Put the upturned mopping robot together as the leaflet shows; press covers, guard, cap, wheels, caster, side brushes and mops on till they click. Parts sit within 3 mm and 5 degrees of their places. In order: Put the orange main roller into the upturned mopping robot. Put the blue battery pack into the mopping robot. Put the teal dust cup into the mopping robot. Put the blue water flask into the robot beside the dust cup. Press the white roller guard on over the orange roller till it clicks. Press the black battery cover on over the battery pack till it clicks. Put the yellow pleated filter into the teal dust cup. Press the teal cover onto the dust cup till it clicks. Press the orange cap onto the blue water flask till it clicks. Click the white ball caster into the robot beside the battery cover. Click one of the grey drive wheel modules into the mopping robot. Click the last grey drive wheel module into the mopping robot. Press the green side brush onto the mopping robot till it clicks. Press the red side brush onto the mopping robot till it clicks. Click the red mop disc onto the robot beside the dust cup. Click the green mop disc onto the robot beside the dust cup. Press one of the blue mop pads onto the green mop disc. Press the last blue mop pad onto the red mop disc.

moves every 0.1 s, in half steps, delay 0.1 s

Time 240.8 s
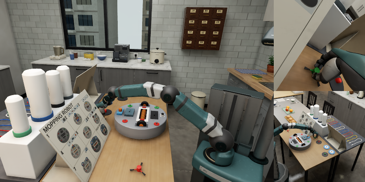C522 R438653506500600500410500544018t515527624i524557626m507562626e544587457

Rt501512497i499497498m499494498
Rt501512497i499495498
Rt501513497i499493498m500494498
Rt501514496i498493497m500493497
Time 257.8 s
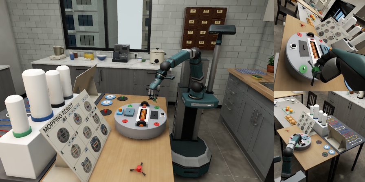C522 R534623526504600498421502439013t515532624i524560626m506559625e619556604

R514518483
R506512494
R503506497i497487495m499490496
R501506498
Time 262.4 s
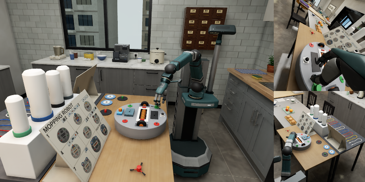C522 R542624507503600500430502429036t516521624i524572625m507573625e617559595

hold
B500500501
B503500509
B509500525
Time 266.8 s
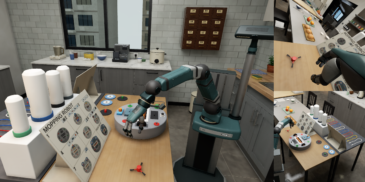C522 R499625422501600500417501445036t516521624i524572625m507573625e594565493

R523540407501484502500
R522552416500486503500
R518562437498490501500
R513566456498492501500
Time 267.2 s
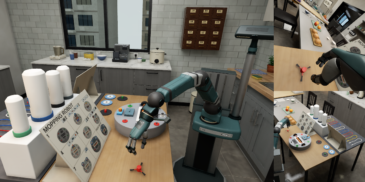C522 R503634404501600500423501436036t516521624i524572625m507573625e590572483

R508558478
R504544489
R503524497
hold
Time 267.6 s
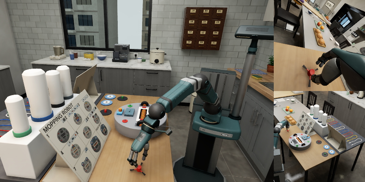C522 R504645400500600500425500434036t516521624i524572625m507573625e589576479

hold
hold
hold
R497514500
R497526500
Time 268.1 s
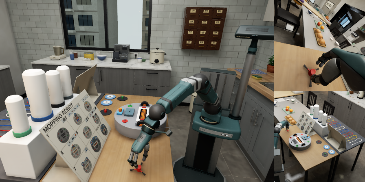C522 R505646400500600500425500434036t516521624i524572625m507573625e589576479

R497530500
R500524500t500503501i500495500m500496501
R500518500
R500512500t500504500i500495500m500495500
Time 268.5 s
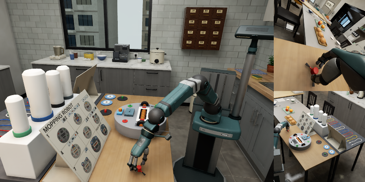C522 R504651400500600500425500434035t516521624i524571625m507572625e588577478

R500506500t499505500i500495500m500494500
Rt499505500i500495500m500494500
Rt500504500i500495500m500495500
Rt500505500i500495500m500494500
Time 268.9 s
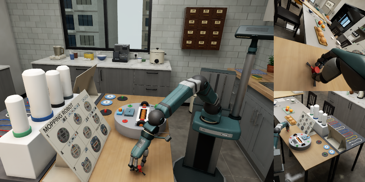C522 R504653400500600500425500434021t515527625i524564625m507564626e587577478

Rt500505500i500495500m500494500
Rt500502500i500494500m500494500
Rt500504498i500498499m499497498
Rt501514496i499495498m499494497
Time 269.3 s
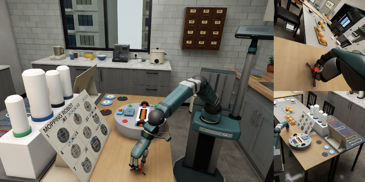C522 R504653400500600500425500434016t515529625i524559626m507559626e587577478

Rt502524492i498492496m499491495
Rt502525491i498490496m499489495
Ri498489496
Rt502523492m500488495
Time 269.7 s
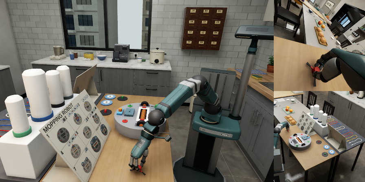C522 R504653400500600500425500434012t515532624i524559625m506560625e587577478

R501496502m500488494
R501476502
R502450506
R503426523500502500500
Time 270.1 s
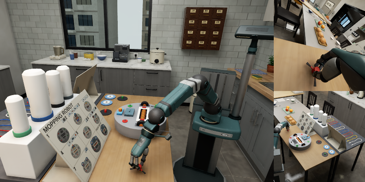C522 R504650400500600500425500434012t515532624i525559625m506559625e588577478

R507416543500504500500
R513420564500506500500
R518430580500508500500
R521444593502510499500
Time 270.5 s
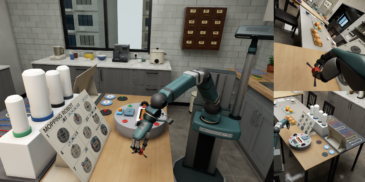C522 R506634410499600500423499437012t515532624i525559625m506559625e593569485

R526456600502512499500
R531468603502512499500
R535476605502512499500
R538482605502512499500
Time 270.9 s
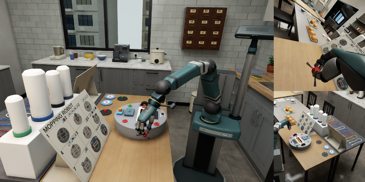C522 R512625430499600500418499443012t515532624i525559625m506559625e604558498

R541486606502512499500
R547490603502512499500
R550494601502512499500
R551500595502512499500
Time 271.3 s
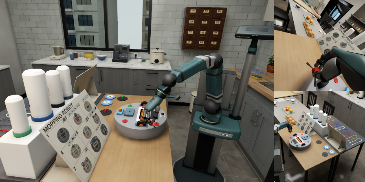C522 R522622451499600500413499451012t515532624i525559625m506559625e619552510

R546506586502512499500
R533518561502508499500
R518526535502504499500
R504524515
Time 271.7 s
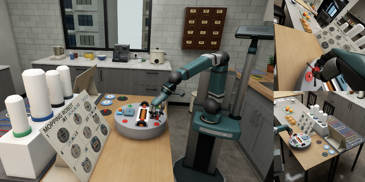C522 R531624466499600500410499457012t515532624i525559625m506559625e632549518

R501516507
R500508503502500499500
R500506500i497488496
hold
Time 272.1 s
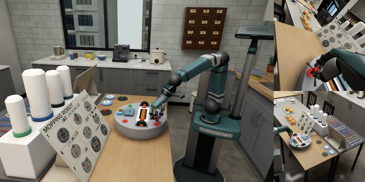C522 R531627467500600500410500457012t515532624i525559625m506559625e632549519

hold
hold
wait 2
R500502503499502498500
R500506503499504498500
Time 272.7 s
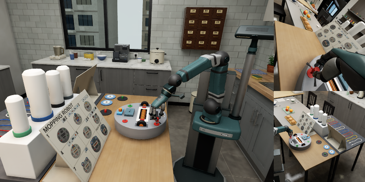C522 R531627467500600501410500457012t515532624i524558625m506559625e632549518

R500512500
R500514500
R500512500
R500510500
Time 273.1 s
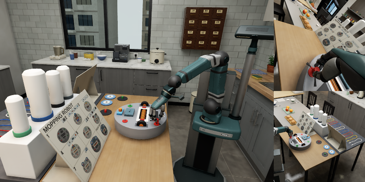C522 R531630467501600500409501458012t515532624i524558625m506559625e631549518

R500508500
hold
hold
hold
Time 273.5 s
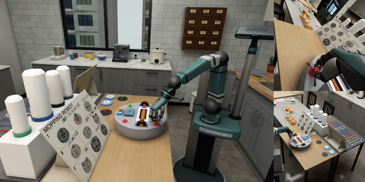C522 R531631467501600500409501458012t515532624i524559625m506559625e631550518

R500504500t503532486i496483492m499484492
R500510500t504535483i496481491m499482490
R501516502t504537483i496480491m499481490
R501518502
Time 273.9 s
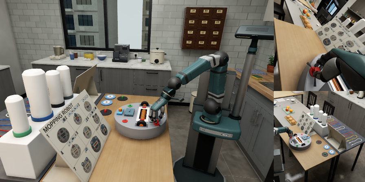C522 R531632467501600500409501458011t515532624i525557625m505559625e631550518

R501522502t504537482
R502528499
R502528499t505538482i494483493
R503526500
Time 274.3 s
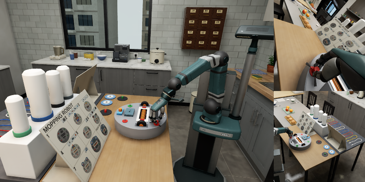C522 R531633467499600499409499458012t515532624i526557625m509560625e630549518

R502518499
R502510499t503530488i496487495m496485494
R502504499500500497500t501510497i499495498m498495498
R503502500t500499500i501501500m501501500
R501500502t501496500i501503500m502503500
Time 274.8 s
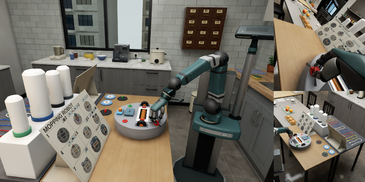C522 R531633467500600500409500458012t515532624i525558625m508560626e630550518

Rt500495500i500504500m502504500
Rt500493500i500508499m500507499
Rt500497500i498509499m499507499
Ri498505500m497505500
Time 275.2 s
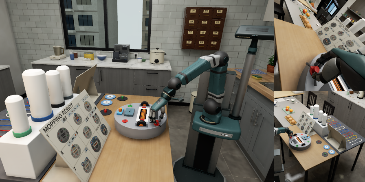C522 R531633467501600500409500459022t515526624i526563625m510565625e631550518

R499492498t500498500i498504500m497503500
R498472501i499502501
R490458510500504500500
R474458528500510500500
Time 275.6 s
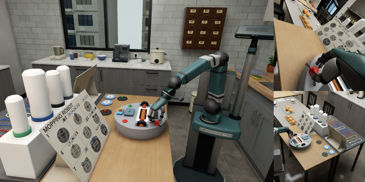C522 R531630467501600500409501459031t515524624i524570625m506570625e631549518

R463470543500512500500
R462484546500512500500
R470494537500510500500
R483500521
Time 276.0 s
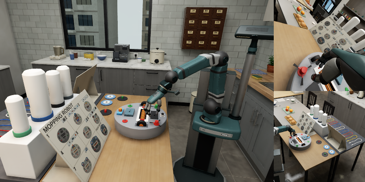C522 R525624474501600500406501466033t515523624i524571626m506571625e630550518

hold
hold
hold
hold
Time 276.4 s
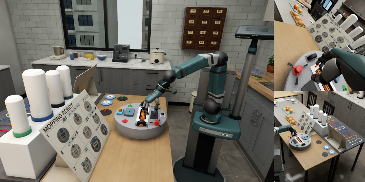C522 R523624477501600500405501468033t515523624i524571626m506571625e629550518

hold
B502500490
B506500473
R498500501500500500500 B510500456
B511500450
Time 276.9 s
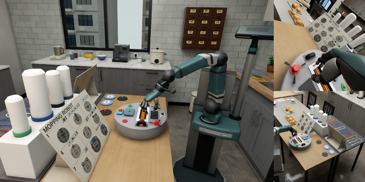C522 R521624480501600500404500471033t515523624i524571626m506571625e629550517

B509500455
B506500470
hold
R501500499
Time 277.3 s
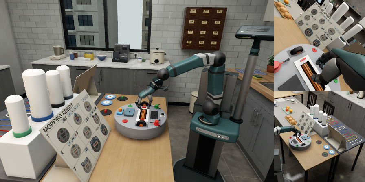C522 R513624492501600500401501483033t515523624i524571626m506571625e625550516

hold
hold
hold
hold
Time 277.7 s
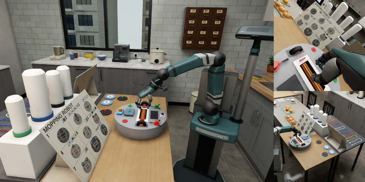C522 R513624492501600500401500483033t515523624i524571626m506571625e625550516

R476500508500502500500
R450500516500506500500
R423502528500508500500
R408502535500510500500
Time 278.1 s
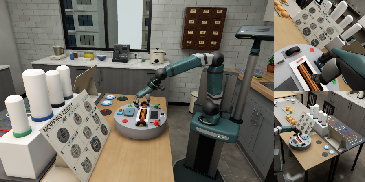C522 R508624493501600500401501485033t515523624i524571626m506571625e621550515

R400502544500512500500
R398504550500512503500
R401506556500512503500
R404508558501512501500
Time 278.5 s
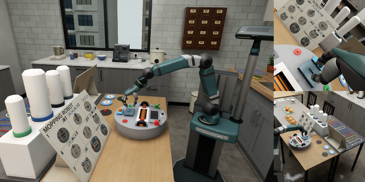C522 R491624500501600500400501492033t515523624i524571626m506571625e603554514

R402512563501512501500
R404514567500510503500
R408518568500510503500
R411522571500510503500
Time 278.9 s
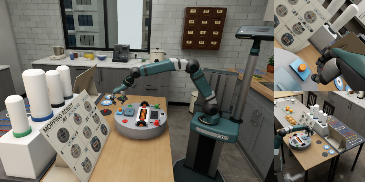C522 R468626513501600500400501501033t515523624i524571626m506571625e584563517

R414530573500512503500
R420538573500510503500
R435552565501508501500
R450562552501506501500
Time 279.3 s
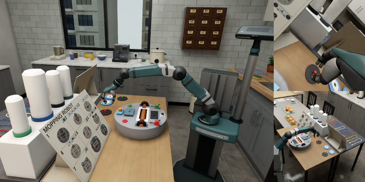C522 R451632527501600500400501508033t515523624i524571626m506571625e568577522

R470558533500504503500
R487546515
R497526506
hold
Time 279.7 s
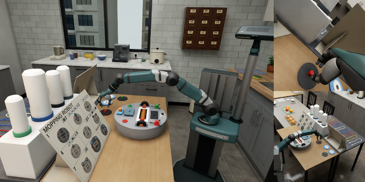C522 R443644535500600500401500511033t515523624i524571626m506571625e560587525

hold
hold
hold
R500510500
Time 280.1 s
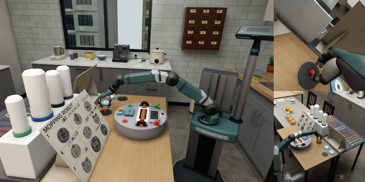C522 R443645535500600500401500511033t515523624i524571626m506571625e560587525

R501522501
R501528501
R500526500t500505500i500494500m500496501
R500522500
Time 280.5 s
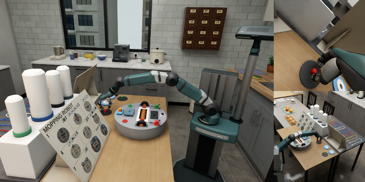C522 R443649535500600500401500511033t515523624i524571626m506571625e560587525

R500518500t500505500i500494500m500495500
Rt500504500i500494500m500494500
R500502500t500504500i500494500m500494500
R500500500t500504500i500494500m500495500
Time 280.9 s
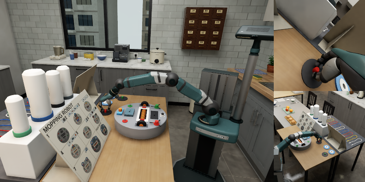C522 R443652535500600500401500511019t515529624i524562626m506564626e560588525

Rt500504500i500493500m500494500
Rt500504500i500497500m500494500
Rt500499500i499499499m500494500
Rt500506498i499495498m500498498
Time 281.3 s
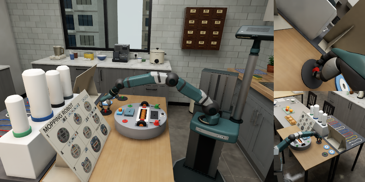C522 R443652535500600500401500511012t515531625i525558626m506558626e560588525

Rt501516495i498490497m500495496
Rt502521493i498489497m500493496
hold
Rm499492496
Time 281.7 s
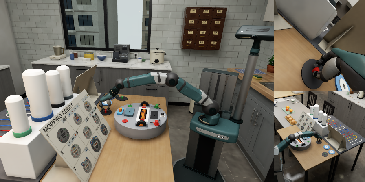C522 R443653535500600500401500512009t515533624i524556626m507558625e560588525

Rt502520494i497489496m499491496
R500496500t502520493
R501474499t503521493
R501448496t503521492i498488495m500490495
R506420484500498500500
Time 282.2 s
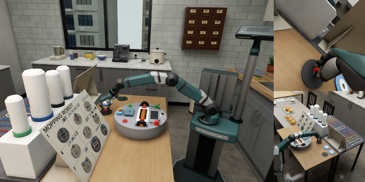C522 R443651535500600500401500511009t515533624i524556626m506558625e560587525

R513406471500496500500t503522492
R522406449500492500500
R531418431500490500500t503523491
R537438415500488500500i496488495m498489494
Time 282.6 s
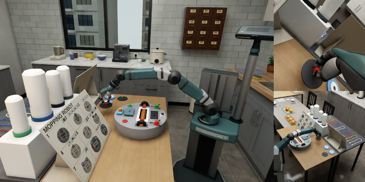C522 R446633529499600500400499509009t515533624i525555626m507558625e564582522

R545454406499486499500t504526490i496487495m498488494
R553470400500484497500
R558482398501482499500
R562492399500482500500i496486494
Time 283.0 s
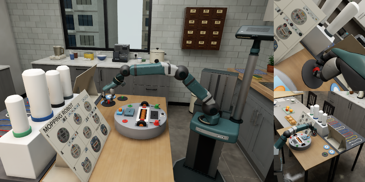C522 R455623511500600500400500499008t515534624i525556626m505558625e573572516

R566496401500484500500
R571500405499484499500
R572502406499482499500
R571506413500484500500
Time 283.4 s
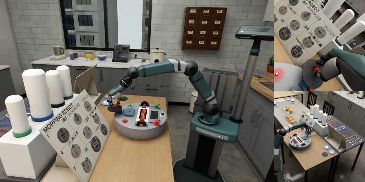C522 R469622491499600500401499486008t515534624i525556626m505557625e585563510

R567508423500484500500
R551514444500488497500
R532520465500494497500
R515520481
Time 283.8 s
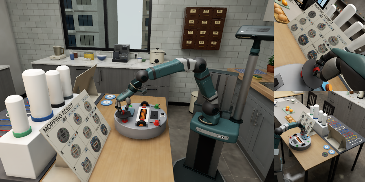C522 R481623477499600500403499476008t515534624i525556626m505557625e594558508

R505512491500498500500
R503506497
R500506500
hold
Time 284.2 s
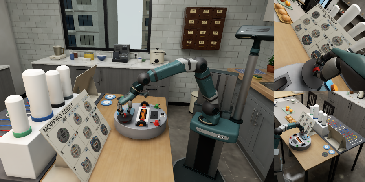C522 R484627474499600500404500474008t515534624i525556626m505557625e595558507

hold
hold
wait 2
R500500500499502501500
R501502499497502503500
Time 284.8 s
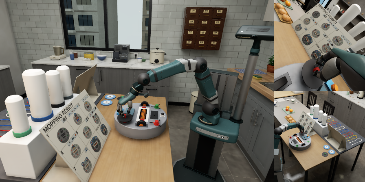C522 R484627474500600500403500474008t515534624i525556626m505557625e595558507

R501504499497504503500
R500506500
R500508500499502501500
R500512500
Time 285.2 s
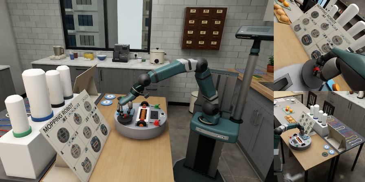C522 R484628474498600498403498476008t515534624i525556626m505557625e595557507

R500512500
R500512500t505525490i496485494
R500508500
hold
